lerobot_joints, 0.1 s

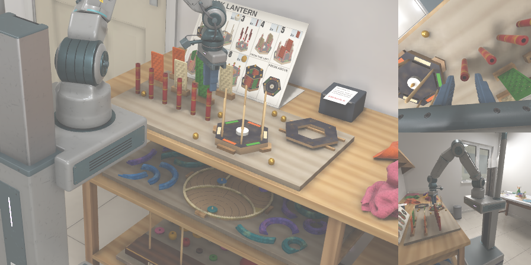R joints -26 43 -50 115 49 45 -24, 505 -99 144, 0 0 -100, 50 87 0, 35. Torso joints 587. Base. Camera -1044 -1118 1027, 72 49 -50, 58 -81 5
{"j1.pos": -26.3, "j2.pos": 43.3, "j3.pos": -50.4, "j4.pos": 115.2, "j5.pos": 48.6, "j6.pos": 45.0, "j7.pos": -23.6, "grip.pos": 32, "t1.pos": 586.6, "forward.pos": 0.0, "left.pos": 0.0, "turn_left.pos": 0.0}

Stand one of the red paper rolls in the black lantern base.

{"j1.pos": -25.9, "j2.pos": 43.8, "j3.pos": -49.7, "j4.pos": 115.2, "j5.pos": 49.2, "j6.pos": 44.5, "j7.pos": -24.0, "grip.pos": 32, "t1.pos": 586.6, "forward.pos": 0.2, "left.pos": 0.0, "turn_left.pos": 0.0}
